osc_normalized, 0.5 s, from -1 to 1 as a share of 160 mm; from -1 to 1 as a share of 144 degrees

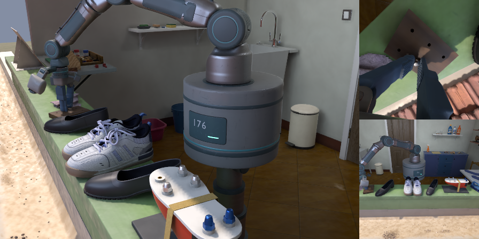R 235 -668 32, 0 1 -100, 96 28 0, 12. Base. Camera 1060 598 470, -74 -59 -33, -62 79 -1

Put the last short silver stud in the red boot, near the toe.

[0.035, 0.083, 0.257, 0.000, 0.000, 0.024, 0.80, 0.000, 0.000, 0.000]
